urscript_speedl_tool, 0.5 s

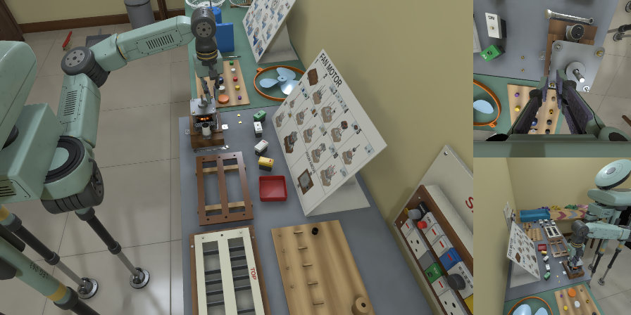R -106 640 842, 0 100 0, -96 0 -27, 14. Base. Camera 770, -3 75 66, 100 4 0

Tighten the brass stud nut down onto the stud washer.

speedl(in_tool([-0.003, -0.008, -0.002, -0.01, 0.00, -1.65]), a=5)
rq_move(225)
set_base([0.000, 0.000, 0.000])
